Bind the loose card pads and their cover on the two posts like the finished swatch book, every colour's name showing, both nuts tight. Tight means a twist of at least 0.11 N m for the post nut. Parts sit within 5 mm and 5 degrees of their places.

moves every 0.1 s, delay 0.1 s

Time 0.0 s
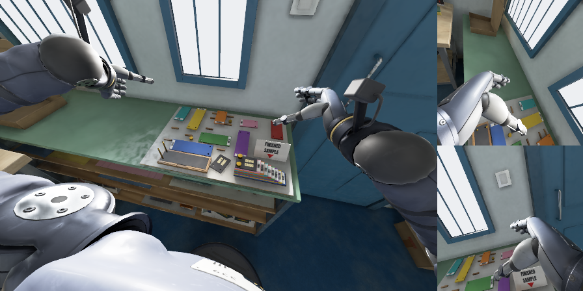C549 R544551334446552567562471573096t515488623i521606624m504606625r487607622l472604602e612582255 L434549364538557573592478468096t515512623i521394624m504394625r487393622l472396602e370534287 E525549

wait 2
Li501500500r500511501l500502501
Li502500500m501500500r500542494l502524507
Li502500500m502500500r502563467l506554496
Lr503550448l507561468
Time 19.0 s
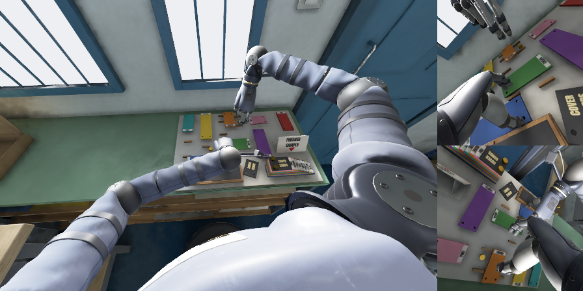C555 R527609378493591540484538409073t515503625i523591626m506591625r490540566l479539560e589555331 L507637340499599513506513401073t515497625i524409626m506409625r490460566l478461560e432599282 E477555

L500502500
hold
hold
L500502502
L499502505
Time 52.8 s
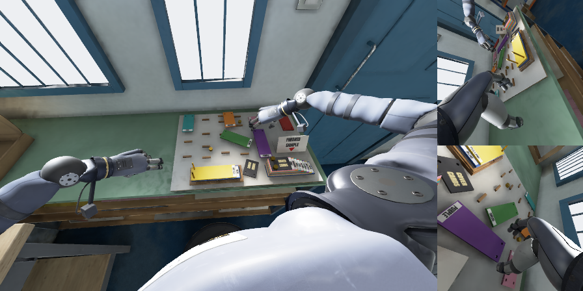C555 R550628372501595531400502496074t515502625i524591626m506591626r490540566l479539560e617554304 L432619314496592539404508472072t515497624i524410625m506410626r490460566l479461560e363568228 E477555

R499516508482500500500
R499515505489500500500
R500515501
R501511500499500500500
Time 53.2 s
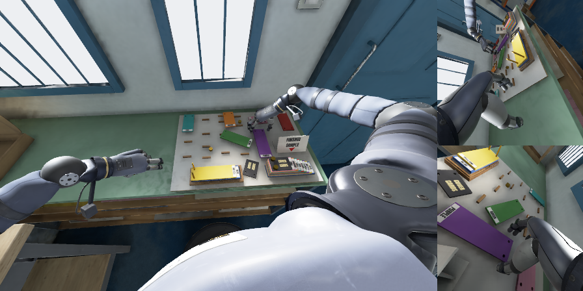C555 R550636375500600501400500495074t515502625i524591626m506591626r490540566l479539560e608561314 L432619314496592539404508472072t515497624i524410625m506410626r490460566l479461560e363568228 E477555

hold
R500501500
hold
hold
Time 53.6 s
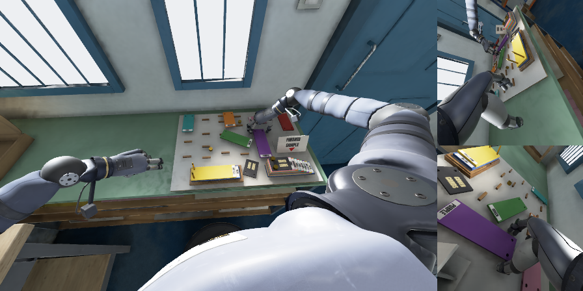C555 R550639375500600500400500495074t515502625i524591626m506591626r490540566l479539560e607562315 L432619314496592539404508472072t515497624i524410625m506410626r490460566l479461560e363568228 E477555

Rt500504500i500496500m500495500
hold
Ri500496500m500495500
Rt500504500i500496500m500495500
Ri500496500m500495500
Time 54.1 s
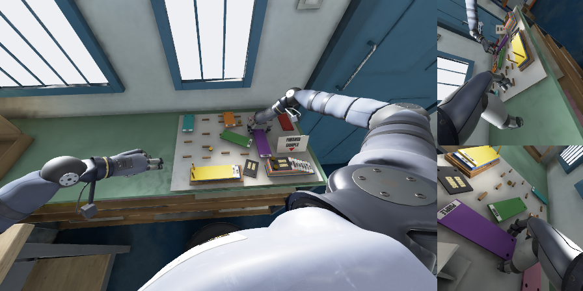C555 R550639375500600500400500495066t515506625i524587626m506586626r490540566l479539560e607562315 L432619314496592539404508472072t515497624i524410625m506410626r490460566l479461560e363568228 E477555

Rt500503500i500495500m500495500
Rt500504500i500495500m500495500
Ri500495500m500495500
Rt500499500i500495500m500499500
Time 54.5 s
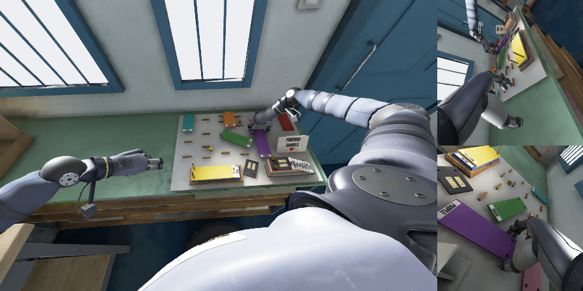C555 R550639375500600500400500495057t515509625i524581626m506580626r490540566l479539560e607562315 L432619314496592539404508472072t515497624i524410625m506410626r490460566l479461560e363568228 E477555

Rt500506500i499497500m500497499
Rt501521498i499492499m500491498r500500498l500501498
Rt502535493i498486497m500485495r500500497l501500497
Rt502537492i498483497m500483495l501500497
Rt503537490i498481496m500480494r500500497l501501497
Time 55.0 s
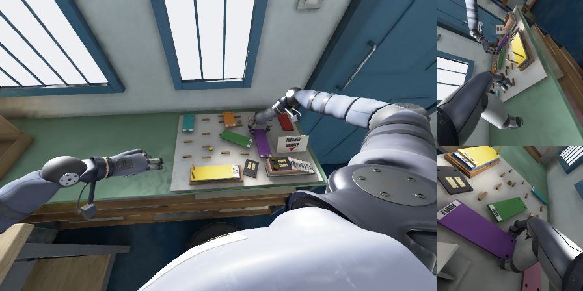C555 R550639375500600500400500495053t515511625i524579626m506579625r490540564l479539558e607562315 L432619314496592539404508472072t515497624i524410625m506410626r490460566l479461560e363568228 E477555

Rr500500497l501500498
Rr500500497l500500498
Rt502537491r500500497l500500498
R500493500
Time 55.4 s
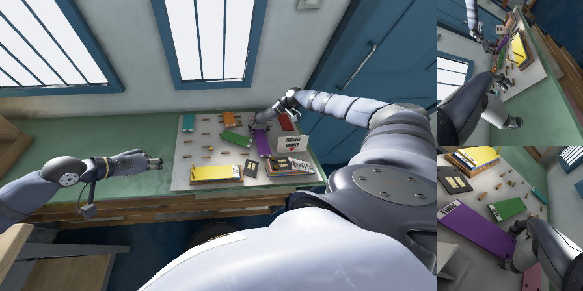C555 R550639375500600500400500495052t515512624i523578625m507578625r490540561l479540555e607562315 L432619314496592539404508472072t515497624i524410625m506410626r490460566l479461560e363568228 E477555

R500480500r500501497l500501498
R495470500500497499500
R487465500500491498500
R475463501499484498500t503537491r499501499l500501499
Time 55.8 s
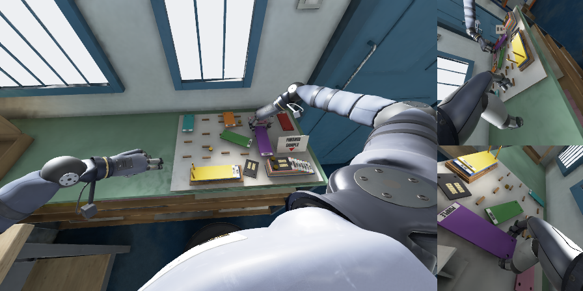C555 R549632375500600500400500494052t515511624i523578625m507578625r491541558l479541552e608560314 L432619314496592539404508472072t515497624i524410625m506410626r490460566l479461560e363568228 E477555

R463463501499476497500
R454468497499470496500e464496532
R449474489498468495500m499481495r500501499
R447481481497469495500
